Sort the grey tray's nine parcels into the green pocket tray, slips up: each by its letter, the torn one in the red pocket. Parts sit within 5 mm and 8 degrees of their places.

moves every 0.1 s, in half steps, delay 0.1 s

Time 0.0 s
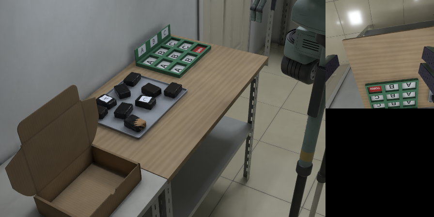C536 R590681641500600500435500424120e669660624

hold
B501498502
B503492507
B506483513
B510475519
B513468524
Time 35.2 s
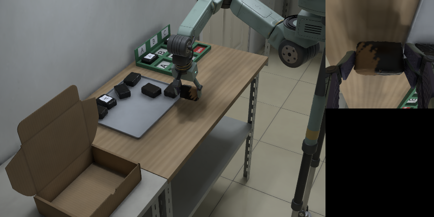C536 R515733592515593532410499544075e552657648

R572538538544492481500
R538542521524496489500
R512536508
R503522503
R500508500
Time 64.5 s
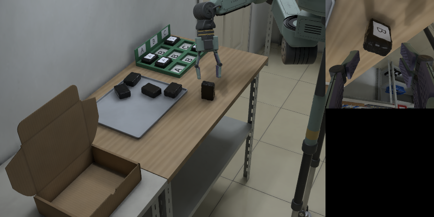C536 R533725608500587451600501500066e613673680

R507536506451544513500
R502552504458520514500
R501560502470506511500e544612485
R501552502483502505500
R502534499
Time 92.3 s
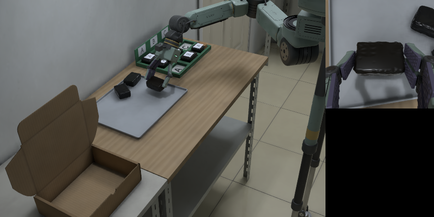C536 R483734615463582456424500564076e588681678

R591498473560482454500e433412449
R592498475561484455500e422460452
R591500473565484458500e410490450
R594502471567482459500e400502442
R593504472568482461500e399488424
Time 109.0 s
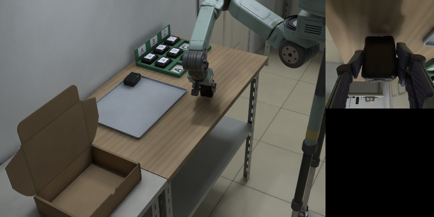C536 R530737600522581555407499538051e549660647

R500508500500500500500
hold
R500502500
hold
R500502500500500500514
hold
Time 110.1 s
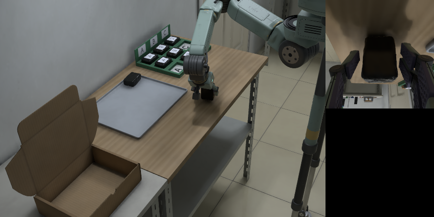C536 R530740600522581555407500537066e548662647

R500484500496500502500
R501468502491500504500
R501442502482500508500
R502428504473504512500
R501442506469516514500
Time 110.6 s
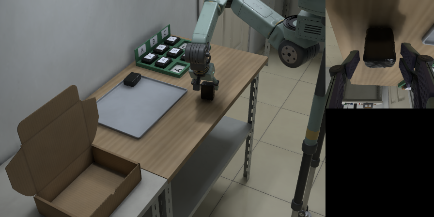C536 R530731600518586547407499537066e553658651

R501470508467534515500
R501492508471562517500
R501498508476586519500
R500498509487598515500e554506533
R500500509494604507500e534522528
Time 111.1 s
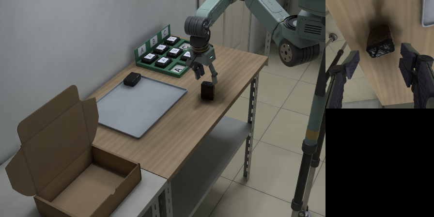C536 R531725602517597515437499578066e573658665

R501502508498604501500e529516522
R501502508500604500500e531518521
R503500507500604500500e538514521
R503500507500604500500e544510520
R503500507500604500500e546516521
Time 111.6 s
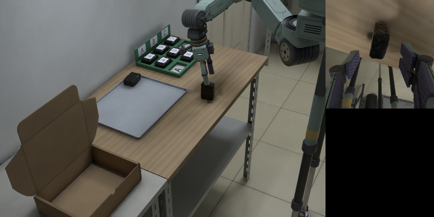C536 R531725604520598497516500599066e582662671

R503500507498604496500e550510519
R504500509490604491500e563504518
R503500512478604486500
R505502511465604485500
R505504511453604488500
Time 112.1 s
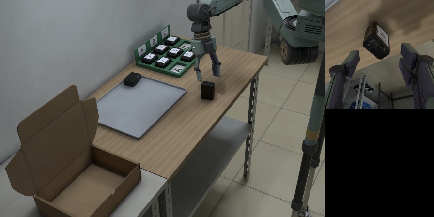C536 R532725607511595469593501537066e597664676

R507506512446598497500
R509510511445586505500
R508526508449558509500
R504546505454530514500e593632494
R502558504464510514500
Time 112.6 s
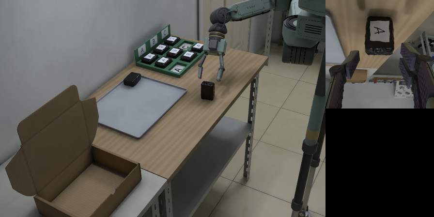C536 R534729609475570433594500465066e632681679

R501556502478502510500
R500542500491500504500
R500524500
hold
R500502500
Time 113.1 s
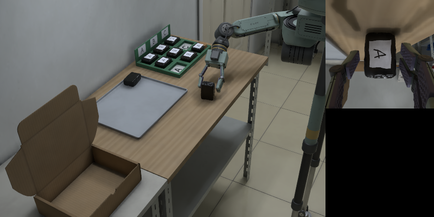C536 R534740609469557424593500462066e640702677

R500500500
hold
R500500500500500500483
hold
hold
hold
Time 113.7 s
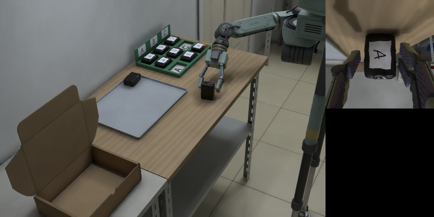C536 R534740609469558424593500462059e640701677

hold
hold
R500498500500500500496
R501484502500498500500
R498468505504494498500
R489454516514476496500
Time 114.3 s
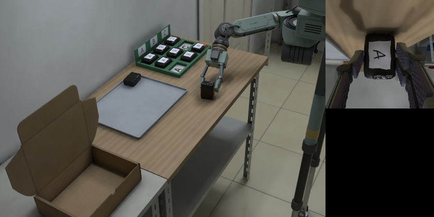C536 R534739610470558424593500463051e640701677

R477450528524454494500
R469464538533434494500
R465484544540424497500e345440510
R464494547544418505500
R466496546544418511500
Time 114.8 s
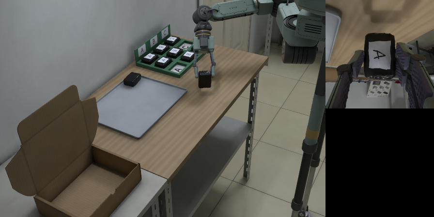C536 R528729617504575434600500506051e613686682

R467496545542416516500
R469498544540416522500
R470500546534418528500
R472498550532418534500
R474498551526416539500
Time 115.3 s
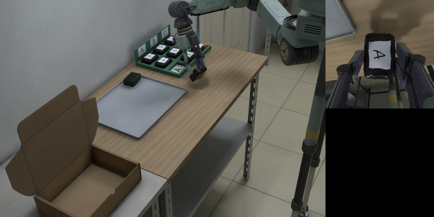C536 R520728629523594476570501571051e589676677

R475500548520416539500
R476502550512418543500
R477500552506420543500
R477500556501418546500
R479500555495420544500
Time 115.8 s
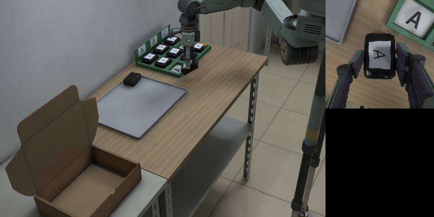C536 R513728642493600499503501600051e599679680

R477502556488418542500
R473502558480418539500
R473508558477418537500
R473512553474426531500
R480516539479444522500
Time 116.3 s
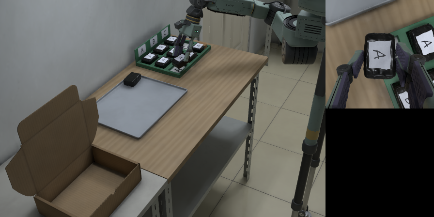C536 R507729657467590470435501576051e613701682

R487516521488466512500
R495510509496482506500
hold
hold
hold
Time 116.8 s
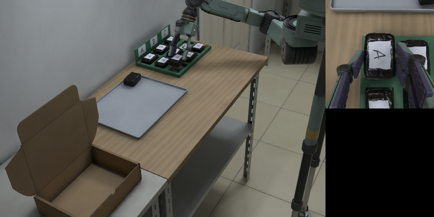C536 R504732663469582451416500554051e608709680

hold
R501502502
R499506503
R499518503
R500528500
R500532500
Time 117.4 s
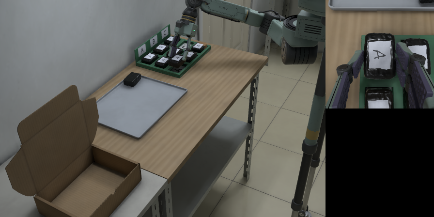C536 R504733663469582452416500554051e608710680

R500530500
R500522500
R500512500
R500506500
hold
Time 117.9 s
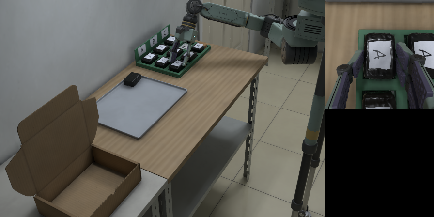C536 R504740663469582452416500554051e609713680

hold
R502500499500500500514
hold
R500500500
hold
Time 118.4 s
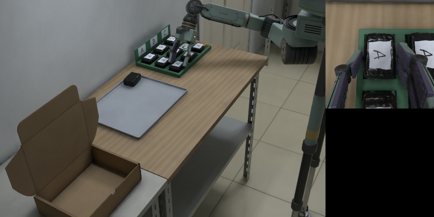C536 R504740663469582452416500554055e609713680

hold
hold
R500498500
R500486500
R499470498
R494452496500506500500
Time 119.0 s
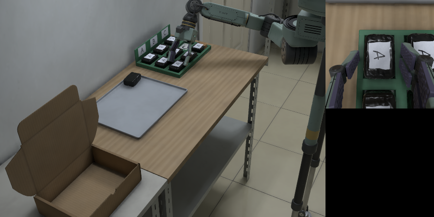C536 R504738663469582452416500554065e609713680

R483444490498516501500
R453460477498540501500e490486502
R422484462496566502500e487498499
R400498452497582503500
R394500448498588505500
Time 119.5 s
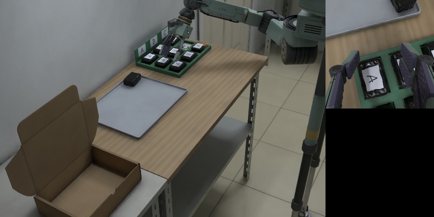C536 R492729657454581464439501579065e607708680

R392502445499588507500e429486492
R396500448501586506500e400502481
R393502447501586506500e373486469
R391500446501588506500e356454456
R413498457501570508500
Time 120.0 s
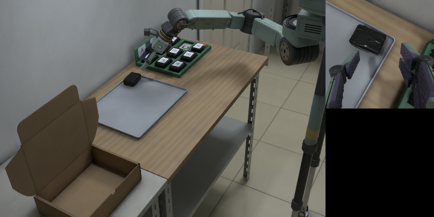C536 R465730644439579507512500599065e585704677

R441496471502548505500
R473500488502524504500
hold
hold
R500500500500500500500
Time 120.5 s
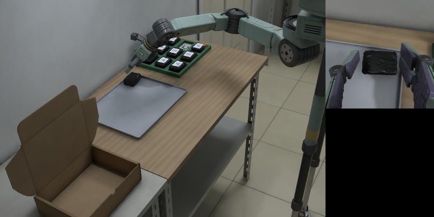C536 R454729638442577526541500591065e566698669

R500500500500500500524
R500502500500504500500
R501508502500506500500
R500522500500506500500
R500538500500504500500
R500546500
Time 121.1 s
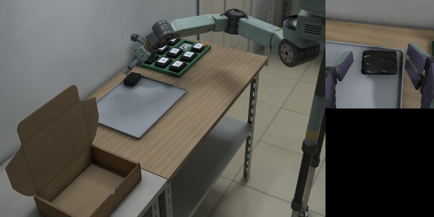C536 R454731639442577527543500590085e565699668

R501546502
R500536500
R500524500
R500512500
hold
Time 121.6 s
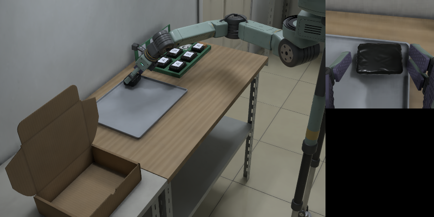C536 R454741638443577528544500590089e566704668

R500500500
hold
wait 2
R500500500500500500483
hold
hold
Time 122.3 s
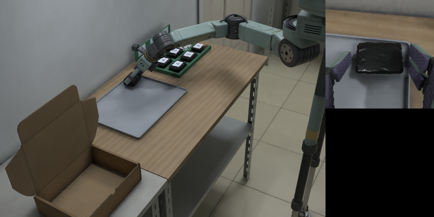C536 R454742639443577528544500590089e566704668

hold
hold
hold
R500496500
R502482499499500498496
R509468496498494495500
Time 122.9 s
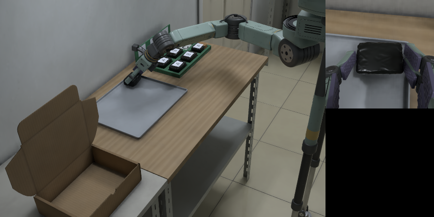C536 R454742639443577528544500590076e566704668

R533458485494480481500
R557458475490464467500
R577470466487452456500
R587488459487444447500
R593498454494440442500
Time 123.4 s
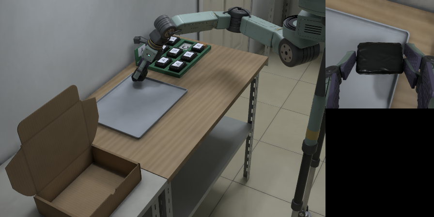C536 R464733634455589512523499597075e569697671

R593500454500440441500
R594500450506440440500e463454477
R594500450514440442500e462412469
R591500449519442444500e461382456
R596498449524440446500e457380442
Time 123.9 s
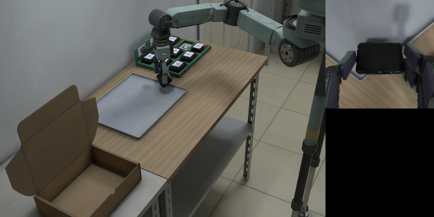C536 R488733622503600502470499595075e563684667

R598500446529440448500e447418434
R598502446535440452500e445432426
R600506445542440455500e439448417
R598508446544442461500e438466414
R592520451543448468500e437484412
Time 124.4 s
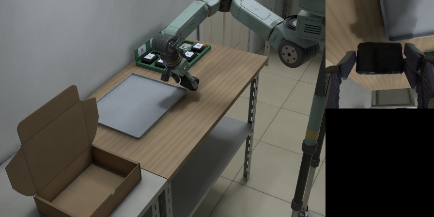C536 R514733608534585541425499566075e551662650

R578532459538456477500e441484406
R548542475525472487500e457496432
R523542488510486493500
R507532497
R502518499500500500500
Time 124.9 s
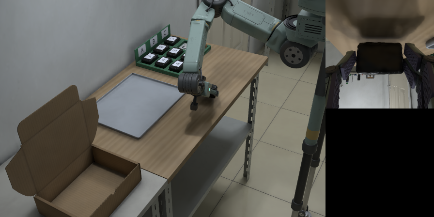C536 R529740599529564571408499538075e538661631

hold
hold
R500500500500500500514
hold
hold
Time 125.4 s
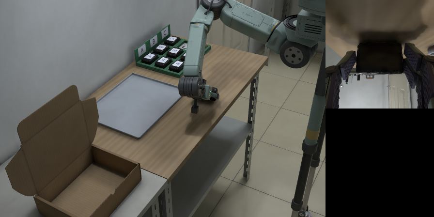C536 R530744599529564571407500538075e537662631

hold
hold
hold
hold
R500488500495500502500
R501472502489500505500
